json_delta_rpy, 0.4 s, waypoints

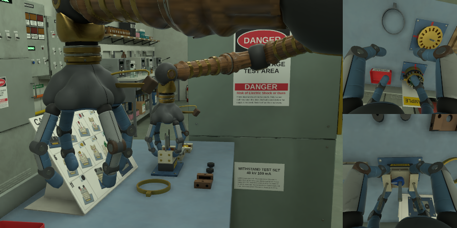R 722 -147 917, 0 0 -100, 52 85 0, 75, tips 0 -47 179, 48 -1 178, -1 47 178, -49 0 178. L 539 541 1079, 0 0 -100, -93 37 0, 99, tips 0 59 179, 60 0 179, 0 -59 179, -59 0 179. Camera 155 1022 1274, 42 -89 -17, -91 -42 -2

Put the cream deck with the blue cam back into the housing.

{"right": {"position": {"x": 0.4, "y": -0.2, "z": 2.1}, "rotation": {"roll": -0.1, "pitch": 0.1, "yaw": -0.7}, "grip": 0.40, "thumb": {"thumb_x": 0.0, "thumb_y": -2.1, "thumb_z": 0.0}, "index": {"index_x": 2.1, "index_y": 0.1, "index_z": 0.1}, "middle": {"middle_x": 0.0, "middle_y": 1.2, "middle_z": 0.0}, "ring": {"ring_x": -1.0, "ring_y": 0.1, "ring_z": 0.0}}, "left": {"position": {"x": 0.3, "y": -0.2, "z": 0.0}, "thumb": {"thumb_x": 0.0, "thumb_y": 0.3, "thumb_z": 0.1}, "index": {"index_x": 0.4, "index_y": 0.0, "index_z": 0.1}, "middle": {"middle_x": 0.0, "middle_y": -0.4, "middle_z": 0.1}, "ring": {"ring_x": -0.4, "ring_y": 0.0, "ring_z": 0.1}}}
